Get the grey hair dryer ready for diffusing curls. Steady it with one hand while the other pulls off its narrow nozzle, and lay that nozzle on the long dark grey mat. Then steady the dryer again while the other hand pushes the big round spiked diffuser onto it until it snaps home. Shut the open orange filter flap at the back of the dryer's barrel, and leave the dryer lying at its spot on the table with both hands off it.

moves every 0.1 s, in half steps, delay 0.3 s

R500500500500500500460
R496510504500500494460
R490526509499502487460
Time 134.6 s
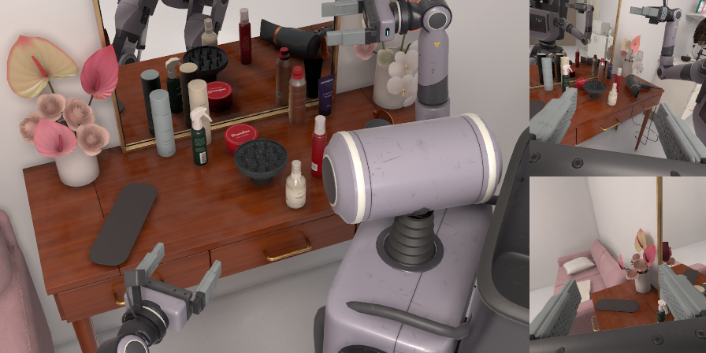C542 R522687570400507497497496600094e583755559 L460725450538507592592502462094e464761344

R478552517497502476460
R467576526498504464479
R460594533499504453500
R458606537497504449500
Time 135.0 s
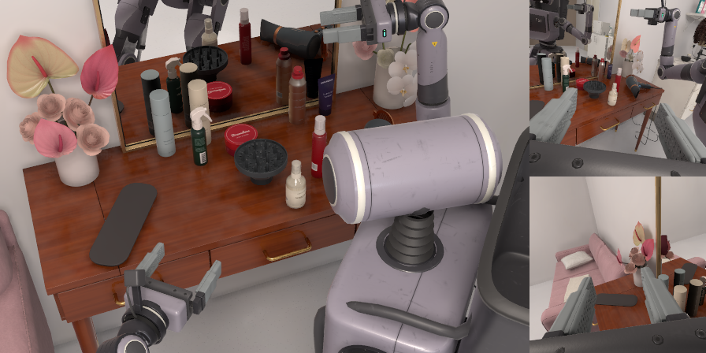C542 R519693572401517498497497600054e585754559 L460725450538507592592502462094e464761344

R459608539498506446500
R458608537498506446500
R464596532499506453500
R474574528498504464500e512442508
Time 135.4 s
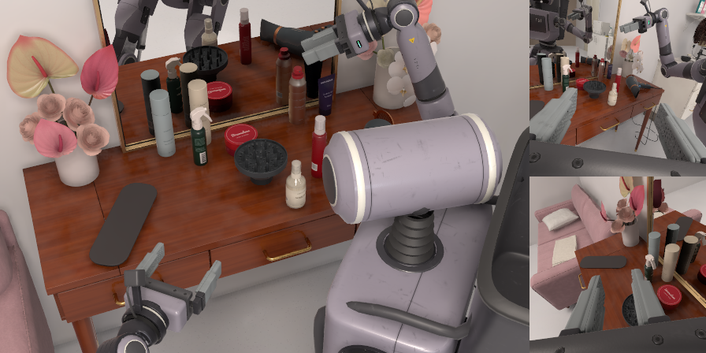C542 R511712578412547500499500600034e589751560 L460725450538507592592502462094e464761344

R479560524499504469500e482466510
R477560523499504469500e447498512
R470576527498504462500e414520512
R463594533497504452500
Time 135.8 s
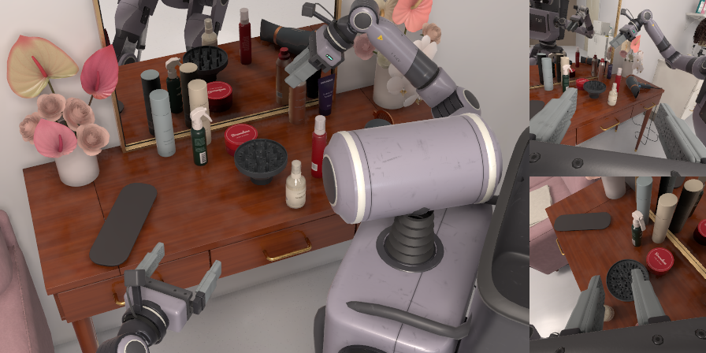C542 R504732585432573501503501600034e594738562 L460725450538507592592502462094e464761344

R461600534499504448500
R461602534500506446500
R465594533500506449500
R470584532499504453500
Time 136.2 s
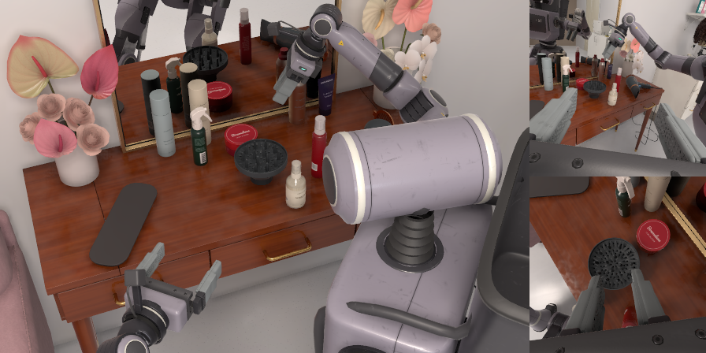C542 R497749592458591501507502600034e577740564 L460725450538507592592502462094e464761344

R479562524499504466500
R486540515500504479500
R494520508502502490500
R497506503
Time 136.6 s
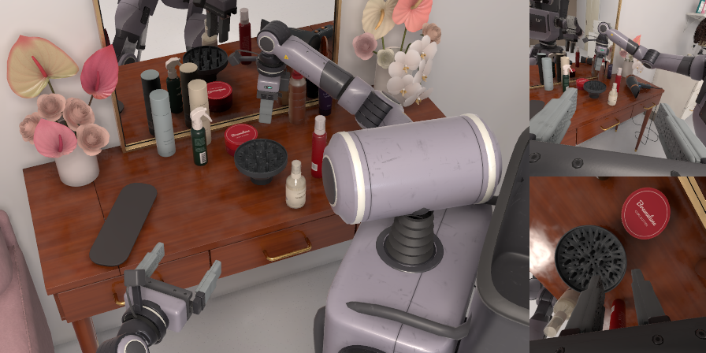C542 R490770600495600500511501599034e549737560 L460725450538507592593502462094e464761344

hold
R500500500500500500500
hold
hold
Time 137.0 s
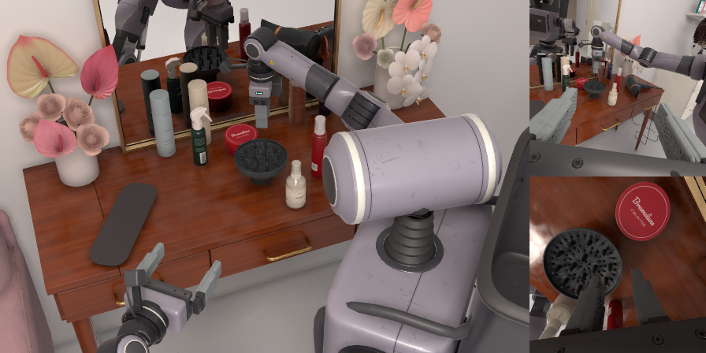C542 R489772601500600500512500599034e545737559 L460725450538507592592502462094e464761344

R499512499
R500526497
R502542496
R500552494
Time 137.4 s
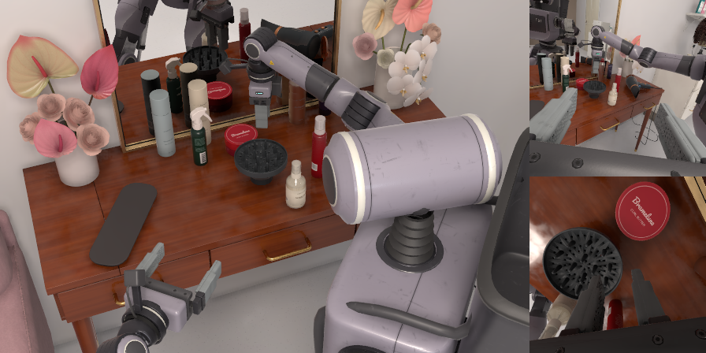C542 R489773601500600500512500599034e545737559 L460725450538507592592502462094e464761344

R500556494
R500550497
R500542500
R500532500
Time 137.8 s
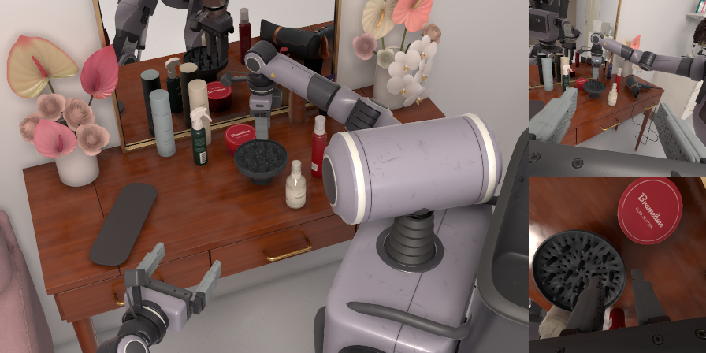C542 R489784599500600500512500599034e547742559 L460725450538507592592502462094e464761344

R500524500
R499514499
R499508499
hold
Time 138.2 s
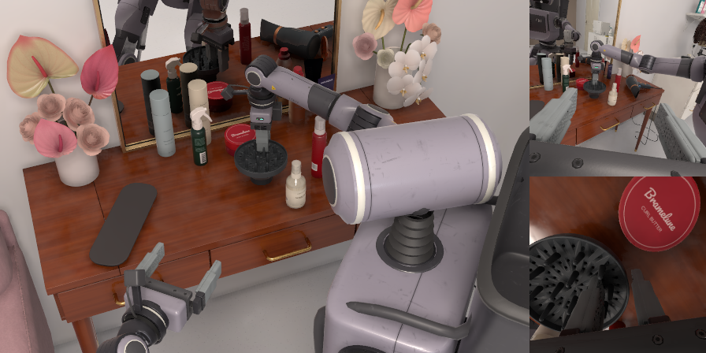C542 R489791599500600500512500599034e548745558 L460725450538507592592502462094e464761344

R500504500
hold
R500504500500500500466
hold
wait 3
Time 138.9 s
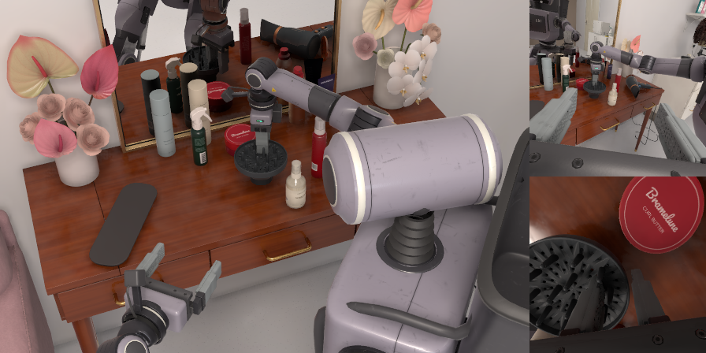C542 R489792599500600500512500599034e548746558 L460725450538507592592502462094e464761344

hold
R500494497
R496486493
R483476481
R466472461
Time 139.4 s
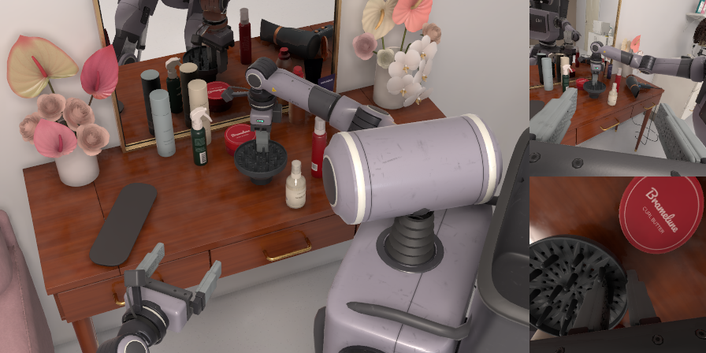C542 R489791599500600500512500599024e548746558 L460725450538507592592502462094e464761344

R446478436
R431486416
R425492406
R423494408
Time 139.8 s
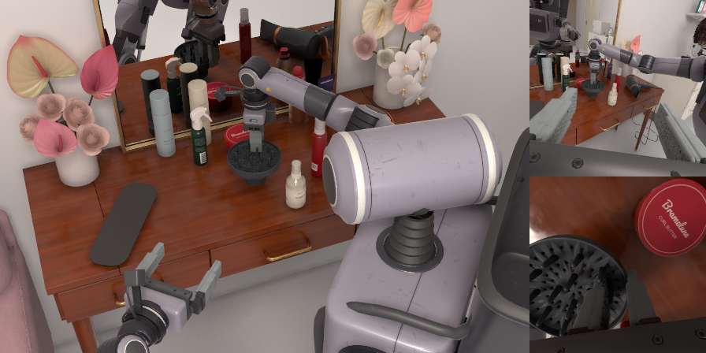C542 R482786591500600500512500599024e544745557 L460725450538507592592502462094e464761344

R426496411
R431500416
R447512434
R466522458
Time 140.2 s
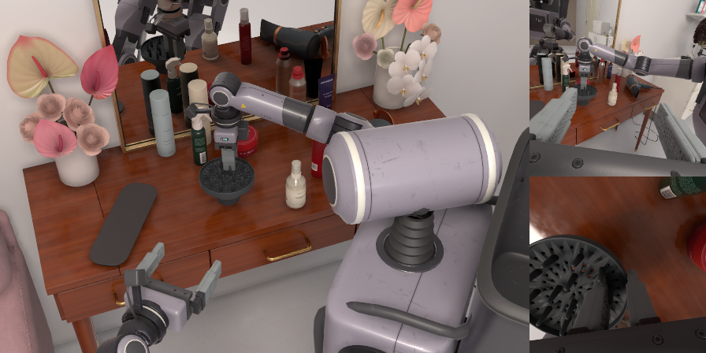C542 R465785571500600500512500599024e533745550 L460725450538507592592502462094e464761344

R484526479
R495526494
R500518500
R500512500
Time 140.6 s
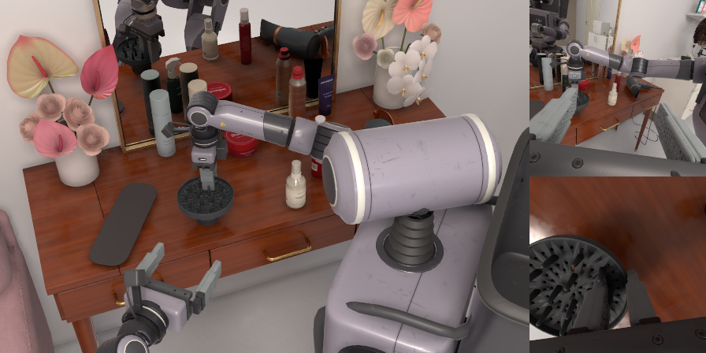C542 R457789561500600500512500599024e526747545 L460725450538507592592502462094e464761344

hold
hold
hold
R500500500
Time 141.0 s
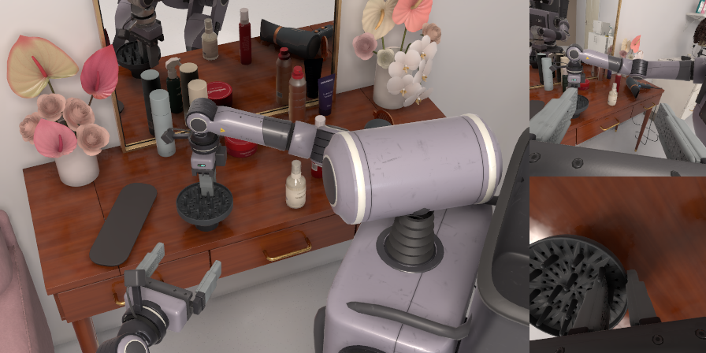C542 R457791561500600500512500599024e526747545 L460725450538507592592502462094e464761344

hold
hold
hold
R500500500500500500511
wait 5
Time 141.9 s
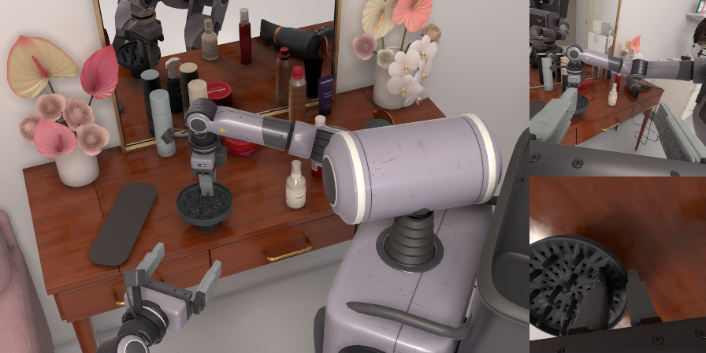C542 R457791561500600500512500599035e526747545 L460725450538507592592502462094e464761344

R500496500
R500488500
R500472500
R500452500
R500444500
R500454500
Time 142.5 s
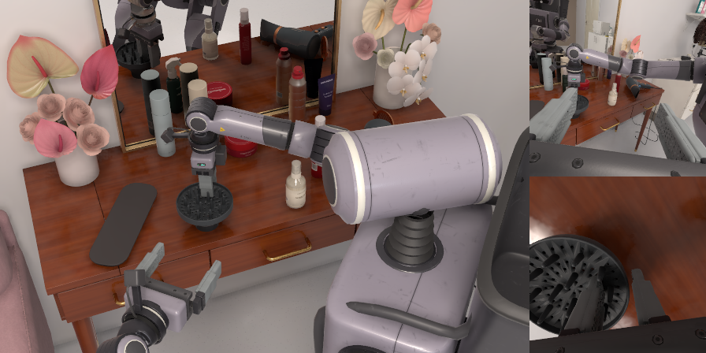C542 R457790561500600500512500599035e526746545 L460725450538507592592502462094e464761344

R500470500
R500486500
hold
hold
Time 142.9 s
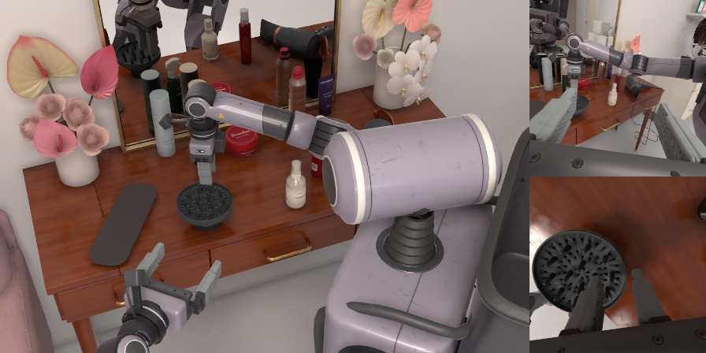C542 R457780561500600500512500599035e525742545 L460725450538507592592502462094e464761344

R505486503500500503535
R515468505
R539454514501500507500e549490540
R562448522502500514500e583484563
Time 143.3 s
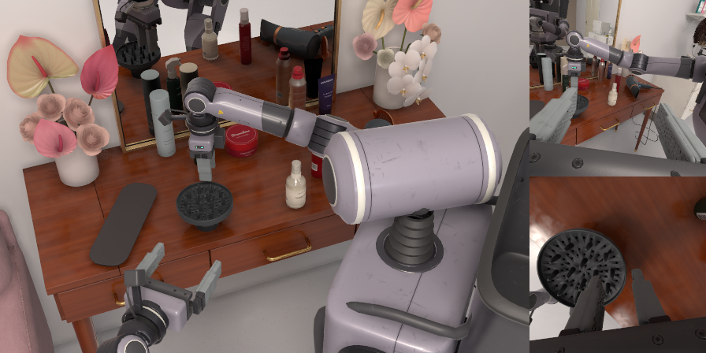C542 R457778561500600500512500599035e525741546 L460725450538507592592502462094e464761344

R587448532502500517500e620476572
R604452536502500520500e640468568
R611458535500500521500
R613456537500500521500
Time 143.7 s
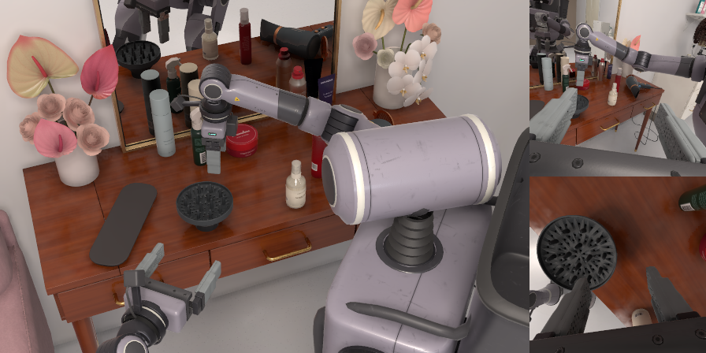C542 R467768564491600502512499599070e543738558 L460725450538507592592502462094e464761344

R610456536500500521500
R610454536500500521500
R613454537500500521500
R611454538501500523500
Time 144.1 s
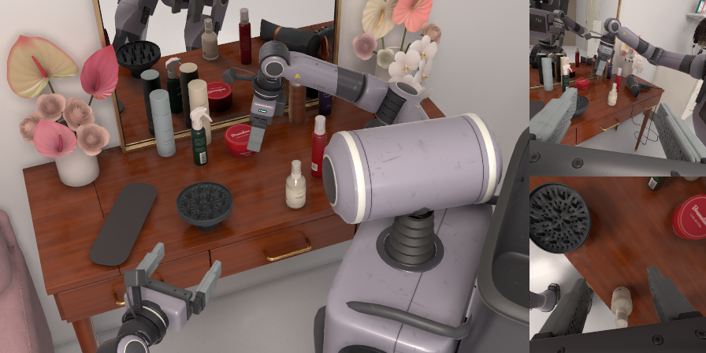C542 R491758572476597504512499599070e574733565 L460725450538507592592502462094e464761344

R611458538503500521500
R611464538503500521500
R614476538501500523500e623452418
R618486540501500523500
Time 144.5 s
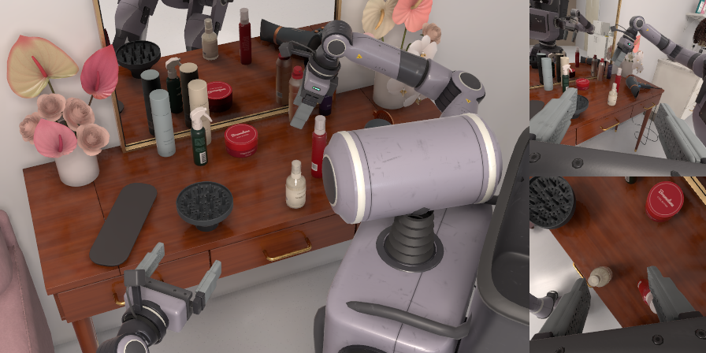C542 R515748580460591505512500599070e606722558 L460725450538507592592502462094e464761344

R618496540501500523500
R619500541504500523500
R618502540504500523500
R618502540503500521500e538534453
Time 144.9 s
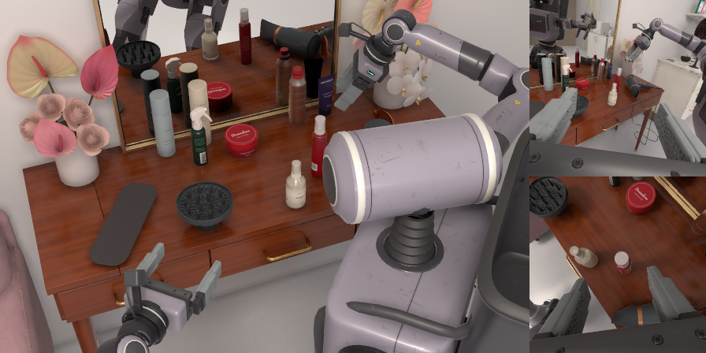C542 R537744586447584506512500599070e624716545 L460725450538507592592502462094e464761344

R620502538501500523500e529542461
R615502537503500521500e519538473
R613500537503500521500e508532491
R604500533503500519500e500524503
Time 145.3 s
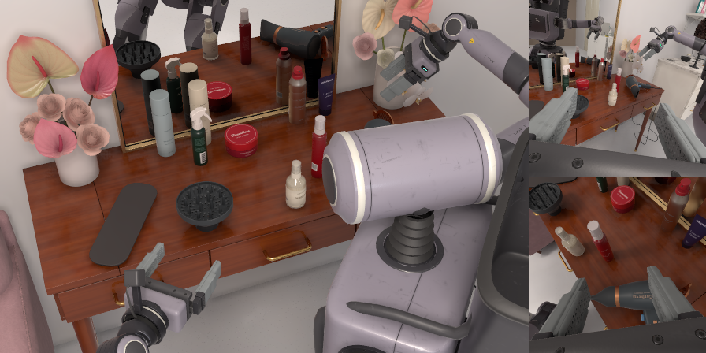C542 R566744596431572509512500599070e638722529 L460725450538507592592502462094e464761344

R578500525502500514500e495516510
R549500516499500508500
R521500508500500503500
hold
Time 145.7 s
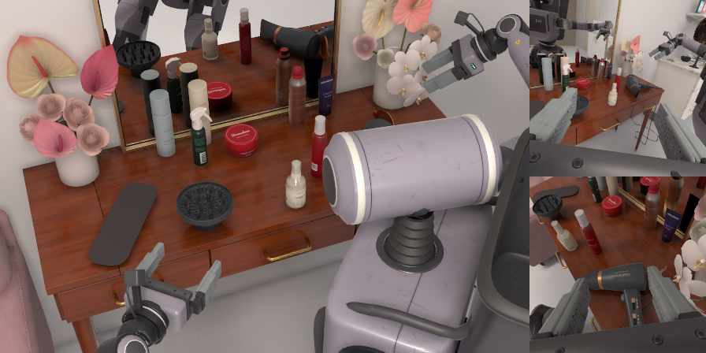C542 R590744603420559511513500599070e639728528 L460725450538507592592502462094e464761344

R500500500
hold
hold
R500508500e500508500 L500508500e500508500
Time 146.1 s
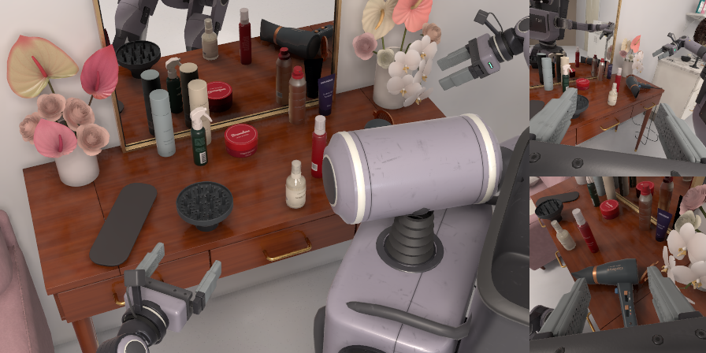C542 R594744605419557511513500599070e638728529 L460725450538507592592502462094e464761344

R500520500e500520500 L500520500e500520500
R500532500e500534500 L500532500e500534500
R500544500e500542500 L500544500e501542499
R500552500e501546499 L500554500e504548499
R500550500e501544499 L500550500e504546499
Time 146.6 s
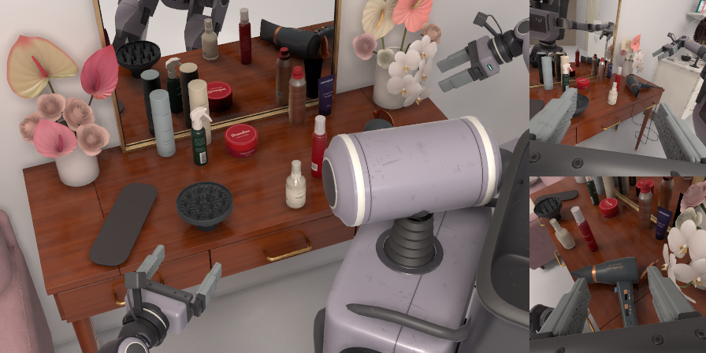C542 R594746605419557511513500599070e638730529 L460727450538507592592502462094e464763344

R500542500e500540500 L500540500e500540500
R500538500e500538500 L500536500e497538500
R500542500e500542500 L500544500e500542500
R500542500e500542500 L500544500e500542500
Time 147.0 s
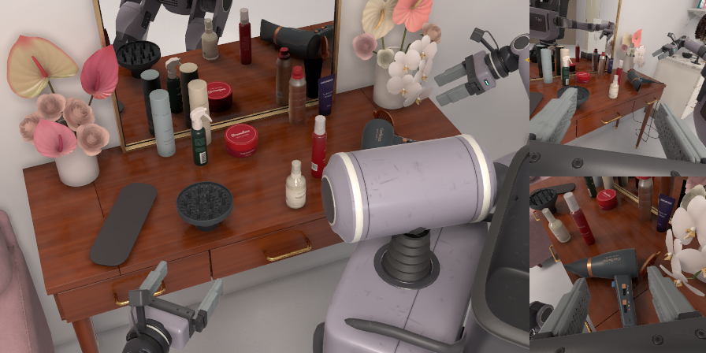C542 R594758605419557511513500599070e638742528 L460739450538507592592502462094e465775344

R500542500e500542500 L500542500e500542500
R500540500e500542500 L500538500e499540501
R500540500e500540500 L500540500e500540500
R500540500e500540500 L500540500e500540500
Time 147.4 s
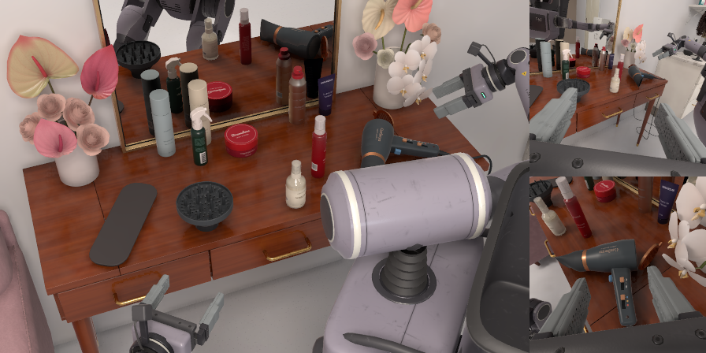C542 R594767605419557511513500599070e638751528 L460748450538507592592502462094e464784343

R500538500e500540500 L500538500e499540501
R500530500e499536501 L500530500e494536502
R500518500e499524501 L500518500e496524501
hold
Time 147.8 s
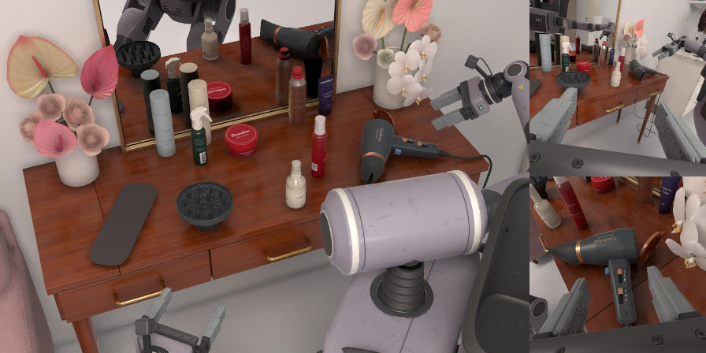C542 R594776605419557511513500599070e638760528 L460757450538507592592502462094e464793344

R500500500
hold
hold
hold
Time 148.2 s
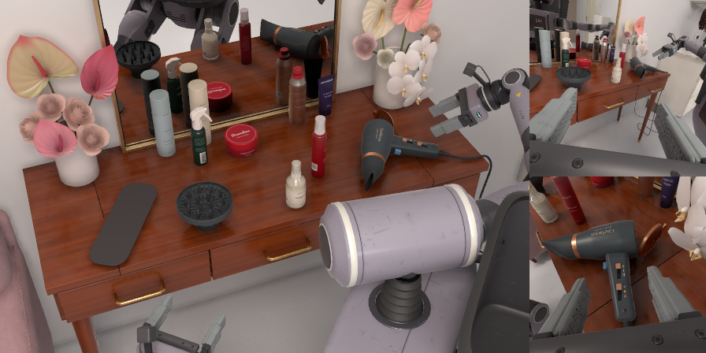C542 R594779605419557511513500599070e638763529 L460760450538507592592502462094e464796344

R496510501
R489522502
R480536502500498500500
R474548501
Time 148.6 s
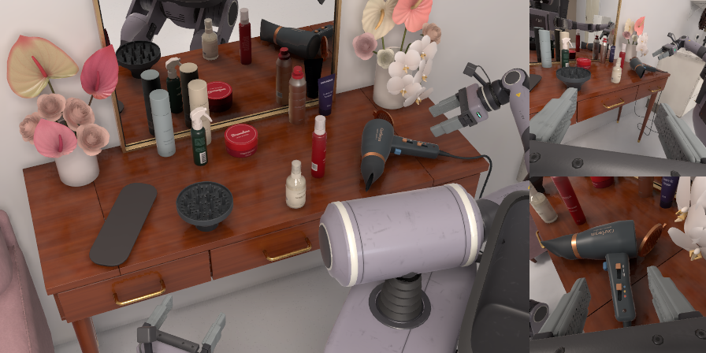C542 R594779605419557511513500599070e638763529 L460760450538507592592502462094e464796344

R472556501
R472558501
R474552501500498500500
R480544502
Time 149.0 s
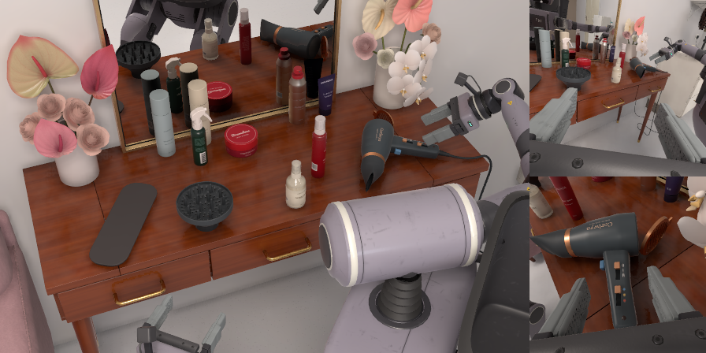C542 R589788605419557510512500599070e638766529 L460760450538507592592502462094e464796344

R486534502
R490528501
R494520500
R497512500
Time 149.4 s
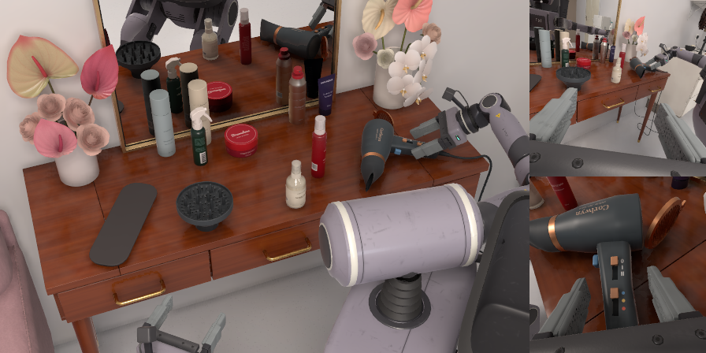C542 R584799606418557509511500599070e637770529 L460760450538507592592502462094e464796344

R497506500
hold
hold
hold
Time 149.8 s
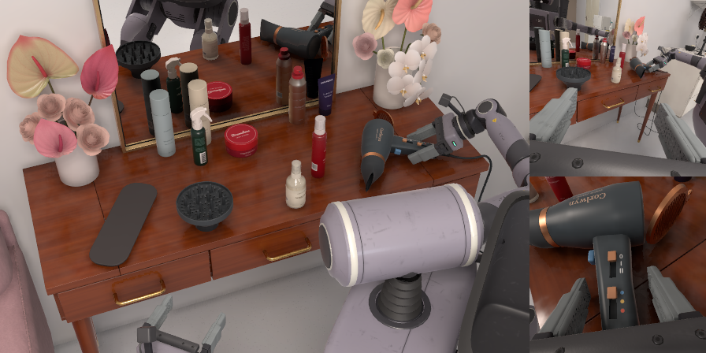C542 R583802606418557509511500599070e637771529 L460760450538507592592502462094e464796344

R500500500500500500460
R500500500500500500460
R500500500500500500460
hold
R501500499500500500460
R501500499500500500490
R500500500500500500490
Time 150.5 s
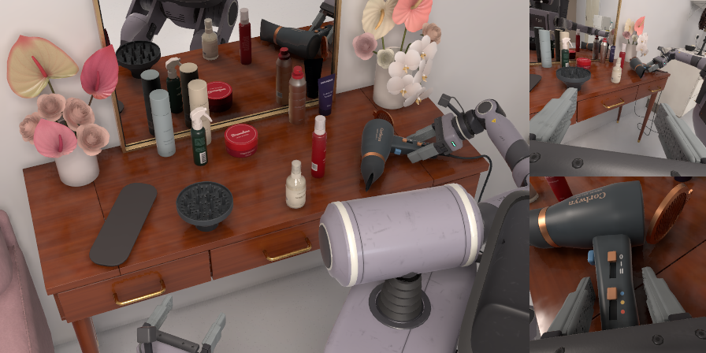C542 R583802606418557509511500599043e637771529 L460760450538507592592502462094e464796344

R500500500500500500490
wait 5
R500492497 L489500512502488530500
R499482496 L479502524505474560500
R498464491 L474498531508470576500
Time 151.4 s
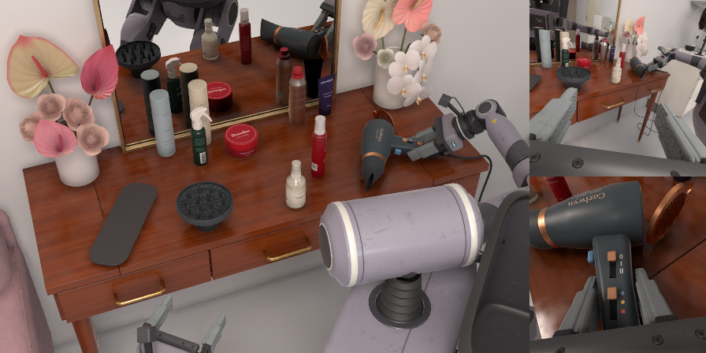C542 R583802606418557509512500599043e637771529 L460760450538507592592502462094e464796344

R497448487e506492492 L471492531511470581500
R494428481e509484486 L471486531513470584500
R489410478e508480491 L474480528515472586500
R486396475498498504500e505474493 L477474528517476586500
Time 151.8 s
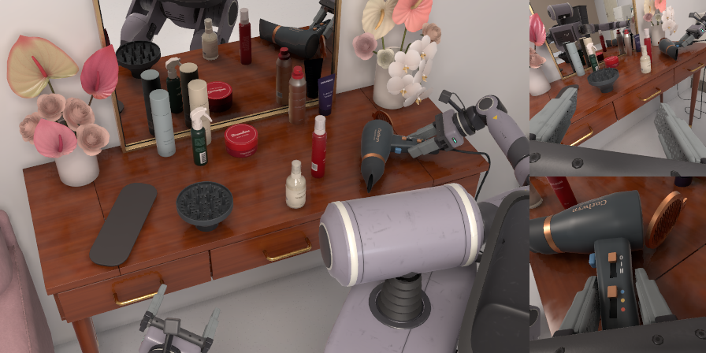C542 R582797604419558509512501599042e638769528 L455760455516514598587544479094e462793343

R483392478 L481470530519478588500
R478392482497498503500 L488466529519478588500
R475392484497496503500 L495462531520480589500
R470394484496496504500 L502458533519482590500
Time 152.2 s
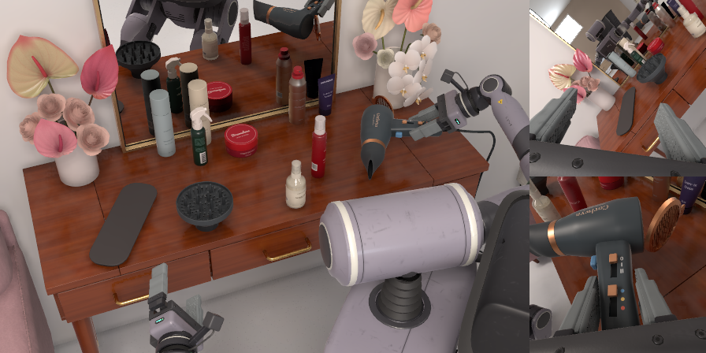C542 R580778599419558508511500599042e639764526 L450755462490502599544590502094e461792346

R466398482496496504500 L509458535519484590500
R456410475496494504500 L518458535518486593500
R445424468493494504500 L523462538515486596500
R430442460491492502500 L530466540513488596500
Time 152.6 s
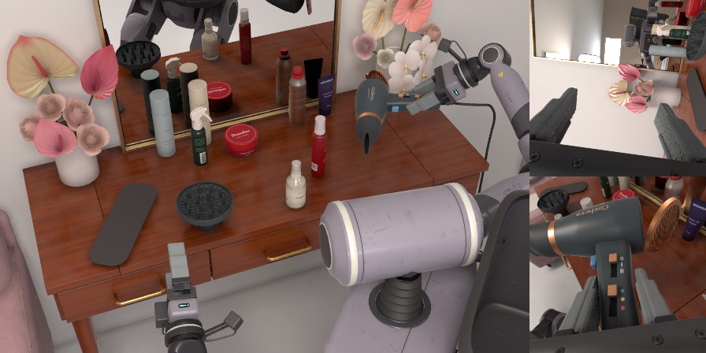C542 R574753595419559504508504600042e636753531 L450745470484474595468593520094e460799357

R418458455489490502500 L536472543511490597500
R410468449489488502500 L538478546510490598500
R407474446487488503500 L540484548507492595500
R403474445486488502500 L541488546504494592500
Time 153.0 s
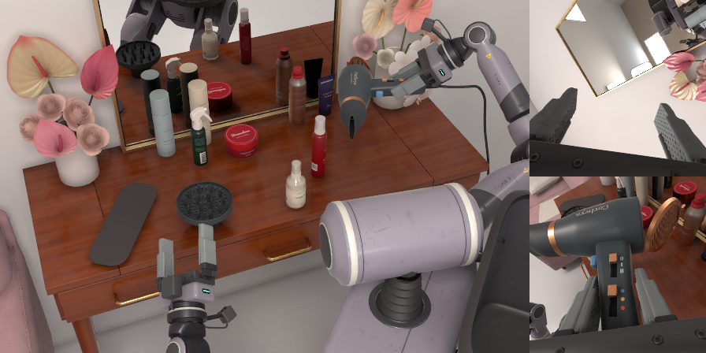C542 R561741588420559497503509600042e632749535 L456738478499458591418553523094e457797363

R403476445486488502500 L541494546501496592500
R405476448486488502500e446506548 L537498545500498588500
R407476446486486502500e439516552 L534502545499500584500
R419486454489488502500 L527506540497500572500
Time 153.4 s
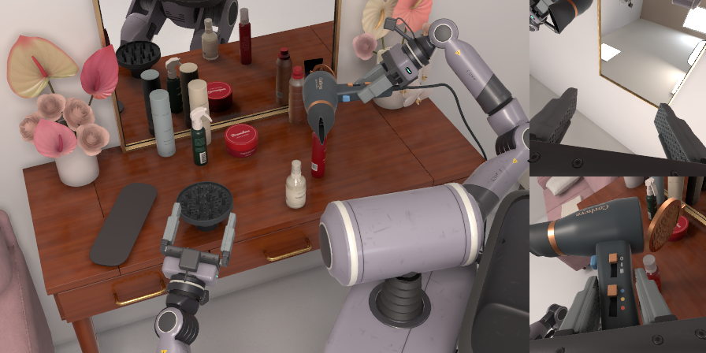C542 R538736575421559482493520598042e623746544 L466735490527463589405475519094e449779373

R430494460490490504500 L525506534498502564500e494436529
R438508464490492504500 L522508531496502559500e502438530
R440530465491494502500 L522508534495504561500e505430533
R448550471494494502500e490516506 L521508532492506558500e508434533
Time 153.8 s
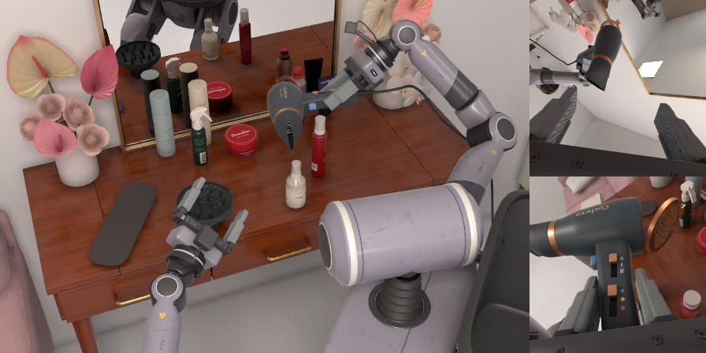C542 R520734565424558471485529595042e610748555 L472736499544483588433428519094e447763380

R460564479494494502500e510504496 L517508528491506550500e512438532
R471570483496496504500 L514508525492506545500
R477568486497498503500 L514508522492506542500
R481558490497498503500 L514510522492506539500
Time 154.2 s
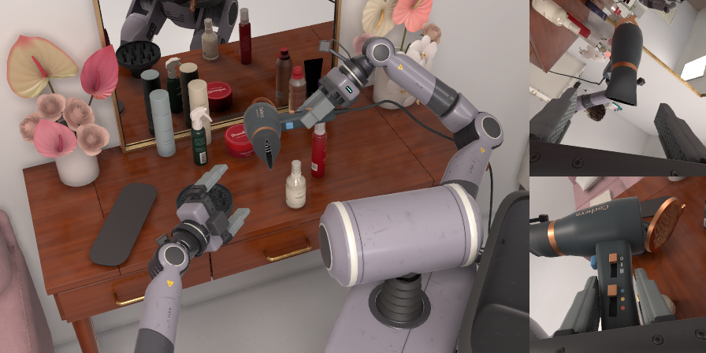C542 R509745559426556464481534592042e608751556 L476738506549508587470408525094e448749387

R486542493497498503500 L510508520491506535500
R493526495 L508506515490506528500
R497510497 L504502507495504515500
L501500501
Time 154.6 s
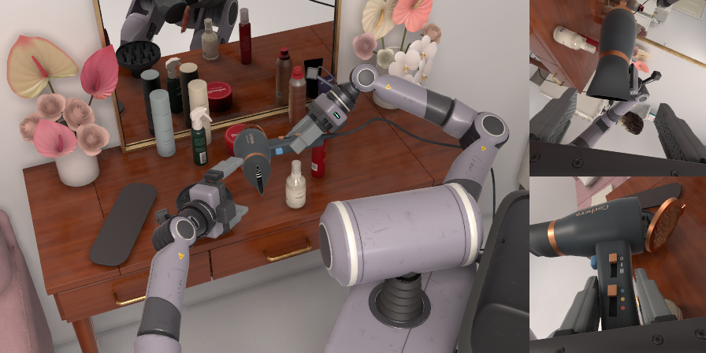C542 R504759556426555462479535591042e610750555 L479740511548527583500405531094e452739394

hold
hold
hold
R500496500498500504500
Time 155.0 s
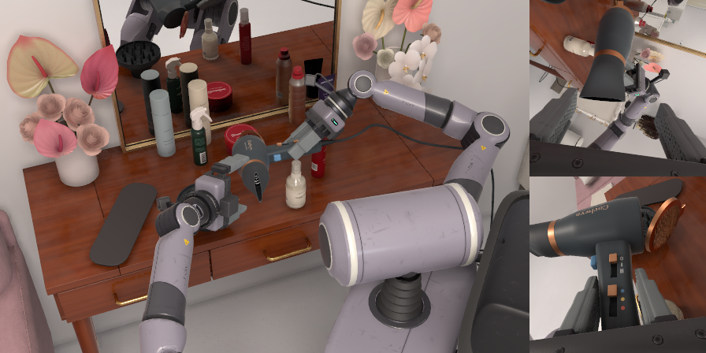C542 R504761556426555462479535591042e610750555 L480741512548533581507406533094e454736396

R500494500
R497494500
R497494500497500503500
hold
